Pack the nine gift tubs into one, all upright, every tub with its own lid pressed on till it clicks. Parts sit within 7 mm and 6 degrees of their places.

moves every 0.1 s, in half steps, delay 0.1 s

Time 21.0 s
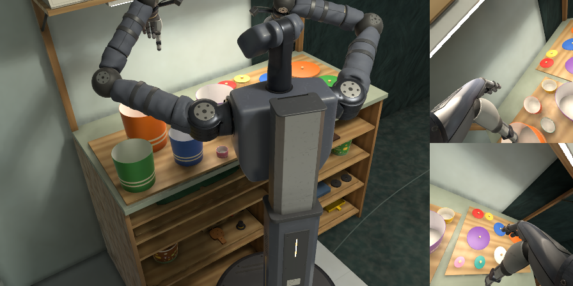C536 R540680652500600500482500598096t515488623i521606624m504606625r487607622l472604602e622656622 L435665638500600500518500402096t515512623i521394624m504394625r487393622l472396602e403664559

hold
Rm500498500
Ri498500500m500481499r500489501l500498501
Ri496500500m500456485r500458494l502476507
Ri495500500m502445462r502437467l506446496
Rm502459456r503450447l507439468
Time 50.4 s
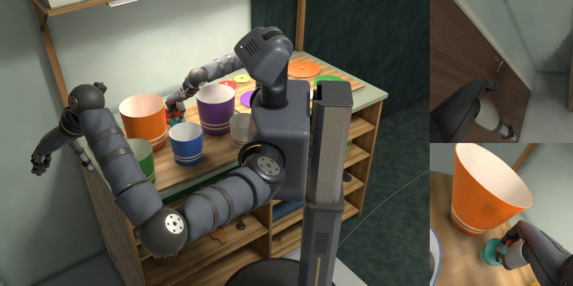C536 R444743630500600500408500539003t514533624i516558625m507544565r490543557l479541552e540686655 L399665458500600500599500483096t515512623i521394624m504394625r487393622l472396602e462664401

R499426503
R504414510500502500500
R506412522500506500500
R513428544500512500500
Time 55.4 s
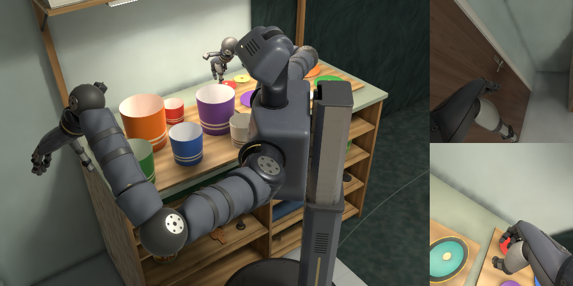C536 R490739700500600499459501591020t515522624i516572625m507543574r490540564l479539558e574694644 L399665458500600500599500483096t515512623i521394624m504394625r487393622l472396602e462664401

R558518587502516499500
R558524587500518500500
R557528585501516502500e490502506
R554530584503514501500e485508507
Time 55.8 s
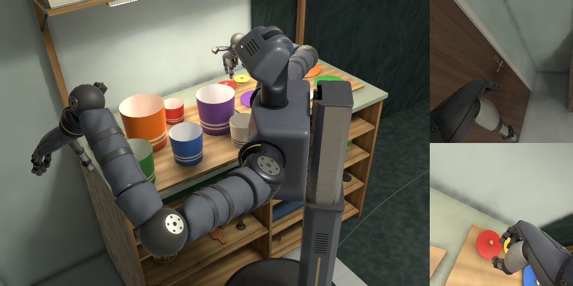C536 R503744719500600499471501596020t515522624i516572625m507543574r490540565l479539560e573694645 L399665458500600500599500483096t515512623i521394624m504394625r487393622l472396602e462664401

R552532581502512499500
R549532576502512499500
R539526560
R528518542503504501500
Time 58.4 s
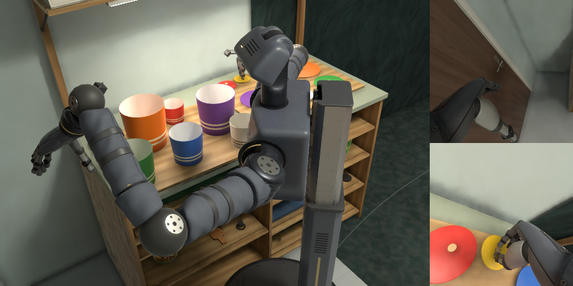C536 R515757737500600499479501598003t515533625i516559626m507543574r490540565l479539560e565694649 L399665458500600500599500483096t515512623i521394624m504394625r487393622l472396602e462664401

R500498500t501508497i502491496m500500497r500500497l501500497
R501486497l501501497
R498472489t501510497m500500497r500500497
R492458467i501492498m500500497r500500497l501500497
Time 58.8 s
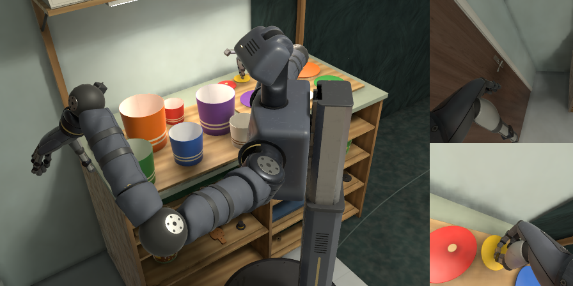C536 R515755737500600499479501598002t515533624i517557625m507543571r490540563l479539557e567693648 L399665458500600500599500483096t515512623i521394624m504394625r487393622l472396602e462664401

R485450446500498500500t501509498m500500497r500500497l500500498
R480452428500496500500m500500497r500500497l500500498e545510475
R472458416500494500500i501491497m500500497r500500497l500500498
R463466412500494500500
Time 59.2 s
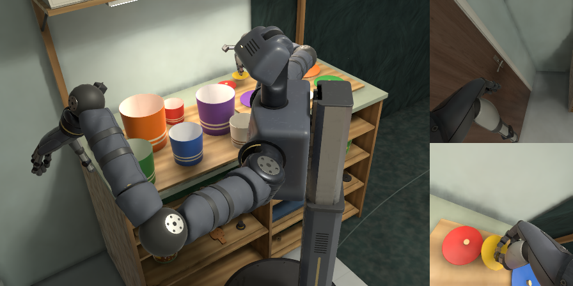C536 R511745724500600500477500597002t515533624i516557626m507544568r490540560l479540554e576694643 L399665458500600500599500483096t515512623i521394624m504394625r487393622l472396602e462664401

R457472411499492498500m500500497r500501498l500501498e520498487
R452476410497492499500e514502492
R447478413498492501500e507500496
R443480418498490501500m500501498r499501499l500501499e493498504
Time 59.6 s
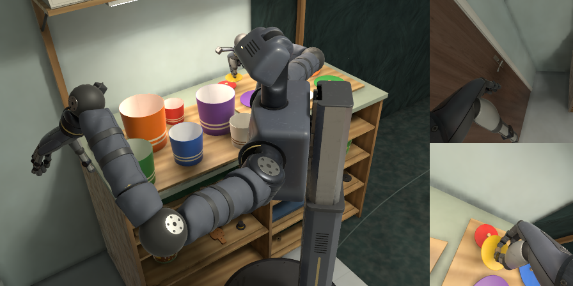C536 R502739705500600500472500596002t515533624i516557625m507544565r491541557l479540552e580694641 L399665458500600500599500483096t515512623i521394624m504394625r487393622l472396602e462664402

R438482421497490499500e480498513
R432484424497492499500
R427486427500492500500r500502499
R429490433500494500500
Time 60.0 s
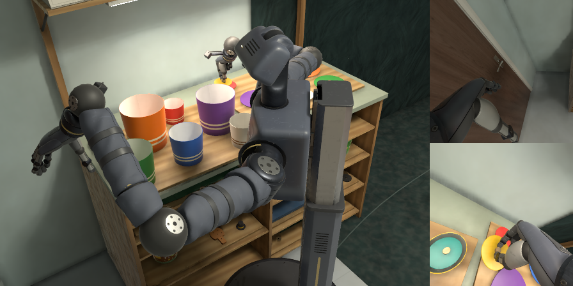C536 R488735688500600500466500594003t515533624i516557625m507545563r490541556l478541551e574693645 L399665458500600500599500483096t515512623i521394624m504394625r487393622l472396602e462664401

R433492445498496501500
R447496460498496501500
R463498474
R482500485e481506507
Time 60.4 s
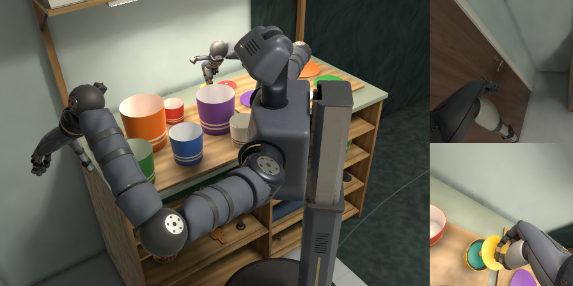C536 R475734677500600500463500593003t515533624i516557625m507545563r490543556l478541551e565690649 L399665458500600500599500483096t515512623i521394624m504394625r487393622l472396602e462664401

Re492506502
hold
hold
R496516493
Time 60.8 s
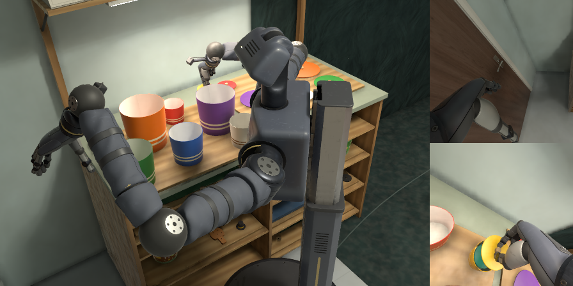C536 R474734675500600500463500593003t515533624i516557625m507545563r490543556l478541551e564691649 L399665458500600500599500483096t515512623i521394624m504394625r487393622l472396602e462664402

R494534487
R496534490
R500524496
R502516499
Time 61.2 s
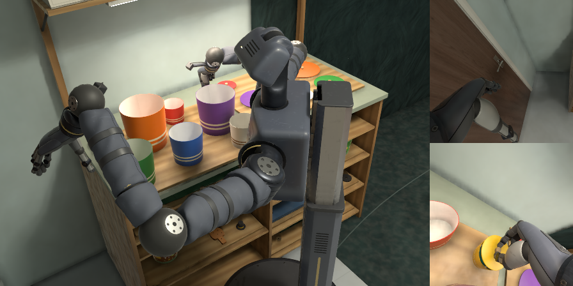C536 R473740674500600500463500593003t515533624i516557625m507545563r490543556l478541551e564690650 L399665458500600500599500483096t515512623i521394624m504394625r487393622l472396602e462664402

R501512502
R501512502
R500514500
R500516500t502509497
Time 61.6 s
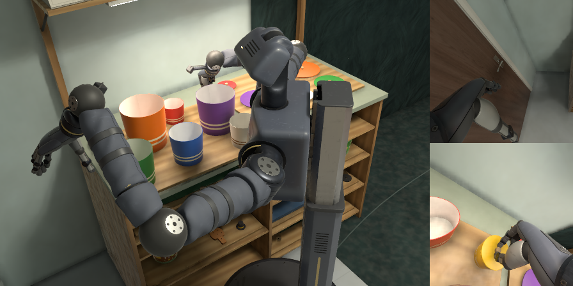C536 R473743674500600500463500593003t515533624i516557625m507545563r490543556l478541551e564690650 L399665458500600500599500483096t515512623i521394624m504394625r487393622l472396602e462664401

R502520499
R502526499499500498500
R500530500
R502532499
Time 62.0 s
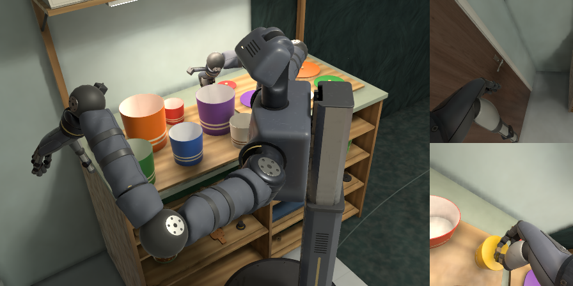C536 R473743674499600501463499593003t515533624i516557625m507545563r490543556l478541551e564689650 L400665457500600500599500483096t515512623i521394624m504394625r487393622l472396602e462664401

hold
hold
R500518500
R500506500
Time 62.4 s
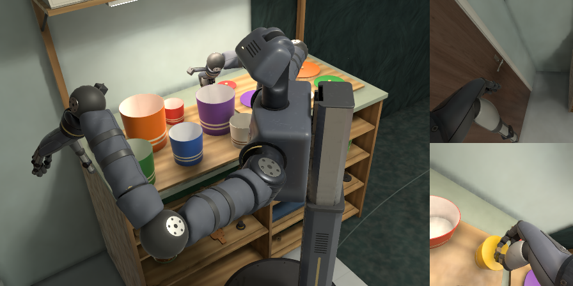C536 R473743674499600501463499593003t515533624i516557625m507545563r490543556l478541551e564689650 L400665457500600500599500483096t515512623i521394624m504394625r487393622l472396602e462664401

R500500500
R502492499t501509498
R496478498e496508500
R490464495500498500500
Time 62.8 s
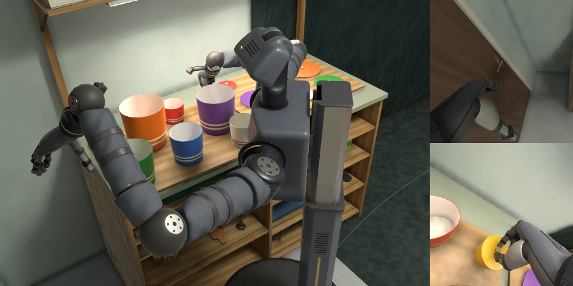C536 R472741673500600500463500593003t515533624i516557625m507545563r490543556l478541551e563690650 L399665458500600500599500483096t515512623i521394624m504394625r487393622l472396602e462664401

R482448490500496500500
R476434487500494500500
R465418481500492500500
R458414477499488498500
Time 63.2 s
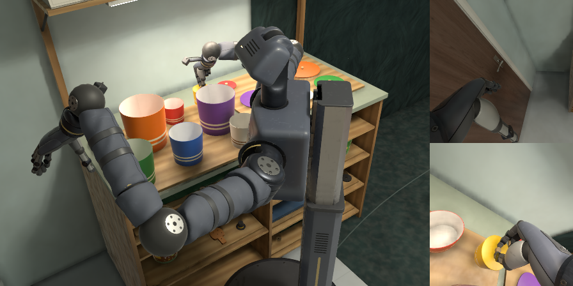C536 R467727671500600500459500591003t515533624i516557625m507545563r490543556l478541551e558689652 L399665458500600500599500483096t515512623i521394624m504394625r487393622l472396602e462664401

R448424473499484498500
R442442470500480500500
R432470466500476500500
R425496462500474500500
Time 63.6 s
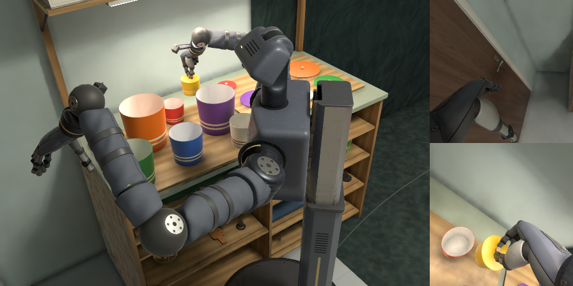C536 R454714664500600499446501584003t515533624i516557625m507545563r490543556l478541551e546685655 L399665458500600500599500483096t515512623i521394624m504394625r487393622l472396602e462664401

R427512460500476500500
R434516465501482502500
R451514474501488502500
R468512482500492500500
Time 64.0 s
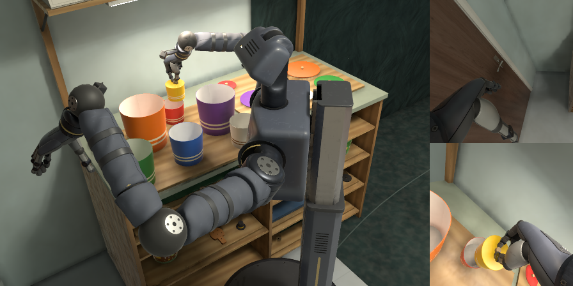C536 R440717656501600500434501575003t515533624i516557625m507545563r490543556l478541551e534683656 L399665458500600500599500483096t515512623i521394624m504394625r487393622l472396602e462664401

R485506491
R496502498
hold
hold
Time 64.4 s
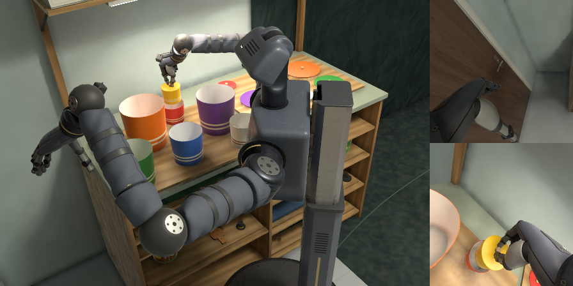C536 R438718655501600500433501574003t515533624i516557625m507545563r490543556l478541551e533683656 L399665458500600500599500483096t515512623i521394624m504394625r487393622l472396602e462664401

hold
hold
R498514501
R498530501
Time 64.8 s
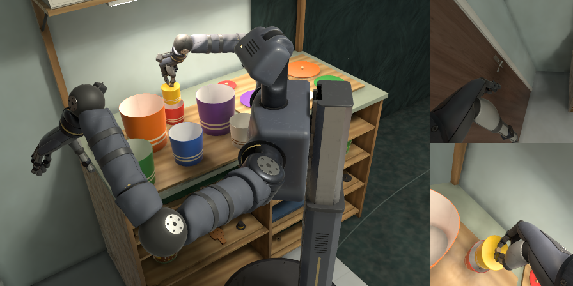C536 R438719655501600500433501574003t515533624i516557625m507545563r490543556l478541551e533683656 L399665458500600500599500483096t515512623i521394624m504394625r487393622l472396602e462664401

R500548500
R500562500
R500570500
R500566500
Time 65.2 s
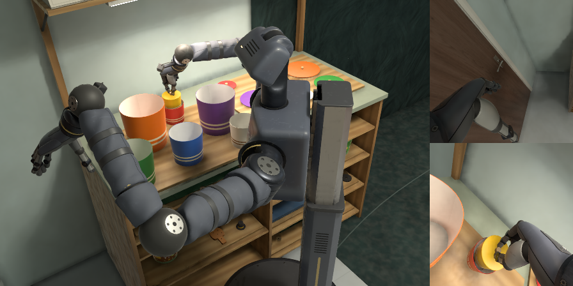C536 R438732655501600500433501574003t515533624i516557625m507545563r490543556l478541551e533685656 L399665458500600500599500483096t515512623i521394624m504394625r487393622l472396602e462664401

R500554500
R500538500
R500522500
R502512499
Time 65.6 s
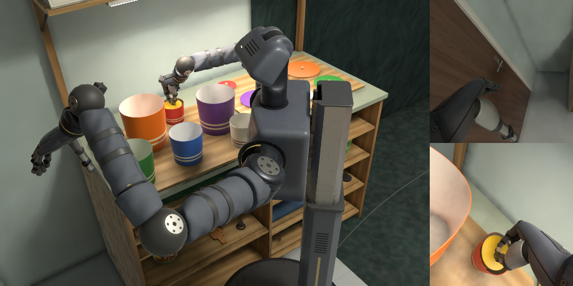C536 R438741655501600500433501574003t515533624i516557625m507545563r490543556l478541551e533686656 L399665458500600500599500483096t515512623i521394624m504394625r487393622l472396602e462664401

R502506499
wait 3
R500498500t501507498i501494498
Rt500502499i500498499
R500494500t500499500i500501500
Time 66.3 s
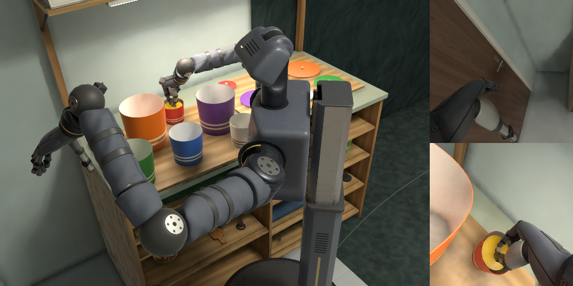C536 R438742655501600500433501574003t515533624i516557625m507545563r490543556l478541551e533686656 L399665458500600500599500483096t515512623i521394624m504394625r487393622l472396602e462664401

R500490500t500498500i500502500
R500486500t500497500i500503500
R500482500t500496500i499504500
R500478500t500492500i499510500m500501503r500498504l500500503
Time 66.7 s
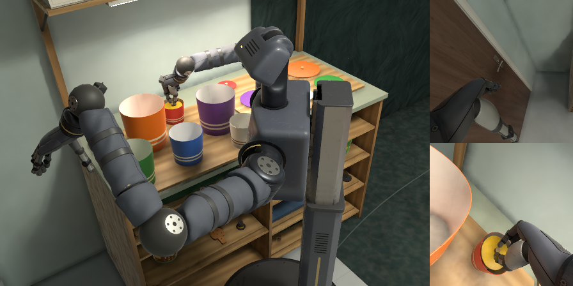C536 R438740655501600500433501574007t515530624i516560625m507545563r490543556l478541551e533686656 L399665458500600500599500483096t515512623i521394624m504394625r487393622l472396602e462664401

R500476500t500494500m500499504r500499504l500499503
R500476500m499499508r500498507l501498506
R502480499
R500488500i500501500m500501504r500500503l500500503
